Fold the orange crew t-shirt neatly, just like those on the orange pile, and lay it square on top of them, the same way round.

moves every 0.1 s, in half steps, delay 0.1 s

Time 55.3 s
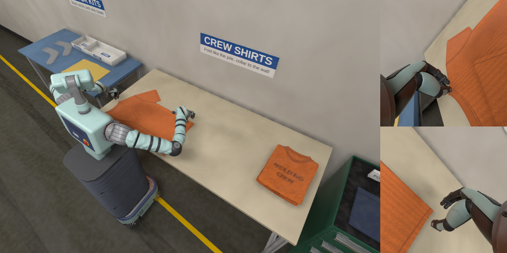C550 R491806520500600500559500581041t513512604i518566605m504566605e469764427 L340803581500600500441500419004t512469604i517453605m503452605e253746551

R500498502t500509499i500495499m500497499 L513498506t501511500i500488500m500489500
R501500504t500503500i500498500m500498500 L524496512t500516500i500484500m500485500
R503502507t500506500i500496500m500498500 L534498517t500513500i500487500m500487500
R503504509t501516497i500489498m500494499 L541500522
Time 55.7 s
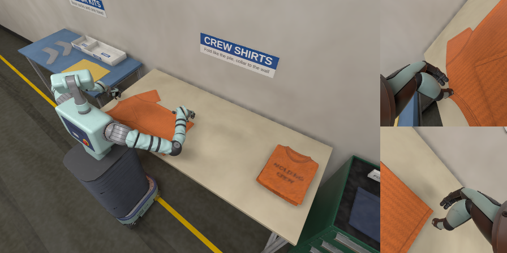C550 R491807521500600500559500581033t513517604i518563605m504564605e469764428 L343803582500600500441500419023t513478604i517442605m503443605e256749552

R502506510t500501500i500499500m500499500 L549500526t500504500
R504508513t500496501m500499501 L556500529
R504508513m500501501 L564502534
R504510511 L565506536
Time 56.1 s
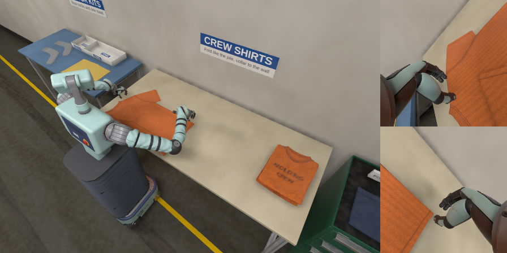C550 R492809524500600500559500581026t513522603i518560605m504561605e469765431 L354804588500600500441499419039t513487604i517435605m503435605e267756557

R504510511 L569506541
R502510512 L571508541
R502512510 L573512541
R503514507 L570514545
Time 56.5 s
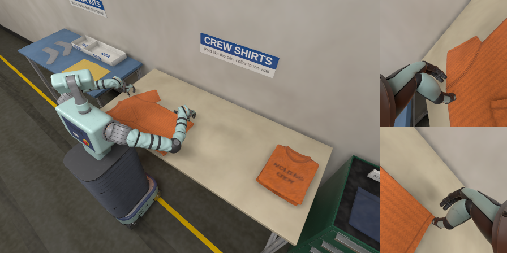C550 R493812527500600500559500581031t513518604i518561605m504561605e468766434 L370806597499600499441499419040t512487604i517435605m503434605e283762562

R501514506 L568516545
R501514504 L566518543
R502514502 L562518542
R498514502 L559518539
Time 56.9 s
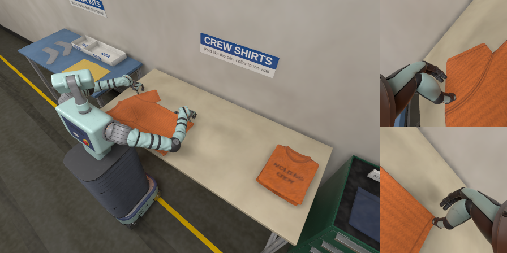C550 R494816529500600500559500581031t513518604i518561605m504561605e467768437 L386810608499600499441499419040t512487604i517435605m503434605e302765564

R498514500 L555518537
R498512498 L549520534
R498510498 L542524531
R498510498 L534524527
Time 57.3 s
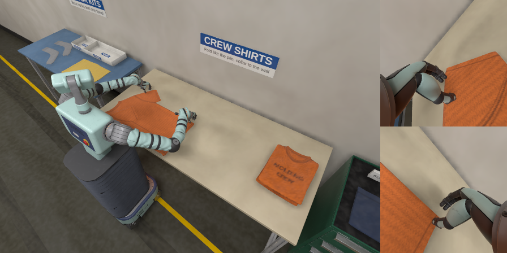C550 R494819529500600500559500581031t513518604i518561605m504561605e466769437 L399815616499600499441499419040t512487604i517435605m503434605e319764563

R498508498 L527524524
R498506500 L521522519
R498504500 L514516514
R498504500 L507514507
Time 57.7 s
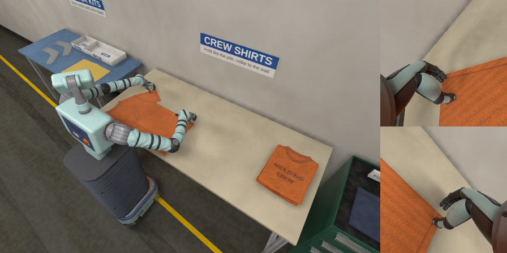C550 R494822529500600500559500581031t513518604i518561605m504561605e465770437 L406821622500600499441499419040t512487604i517435605m503434605e334761560

R496508497 L500514502
R496510497 L496512497
R498508500 L494506497
R498504500 L496502497
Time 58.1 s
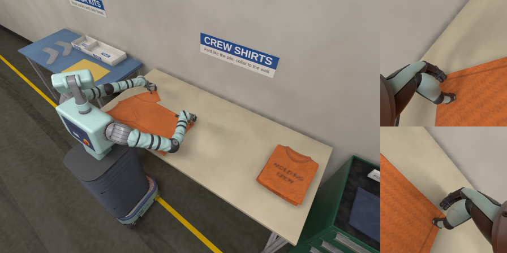C550 R494825529500600501559500581031t513518604i518561605m504561605e464771438 L408825623500600500441500419040t512487604i517435605m503434605e340760557

hold
hold
Rt500499500
Li501499500m500499500
Rt500505500i500496500m500495500 L494502497t500494500i500505500m500505500
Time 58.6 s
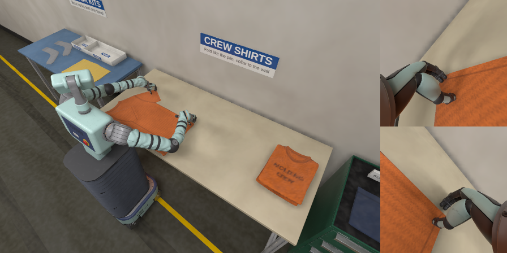C550 R494825529500600500559500581031t513517604i518561605m504561605e464772438 L408825623500600500441500419040t512487604i517435605m503435605e341760557

R500502498 L494504497
R500504498i500496500m500495500 L495504495
R498504498t500504500i500496500m500495500 L495504493t500495500i500505500m500505500
R496504497t500504500i500496500m500495500 L493504493t501495500i500505500
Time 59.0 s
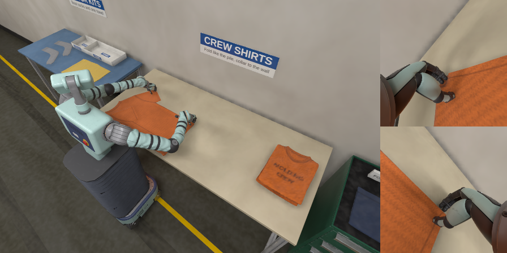C550 R494826529500600500559500581024t513521604i518557605m504556605e464772438 L408825623500600500441500419031t512483604i517439605m503439605e342760557

R497504495t500504500i500496500m500495500 L493504493i500505500m500504500
R497504495t500504500i500496500m500495500 L493504493t501496500i500505500m500504500
R497504495t500504500i500496500m500495500 L493504493t501495500i500505500m500504500
R497504495t500504500i500495500m500494500 L491504493i500505500m500504500
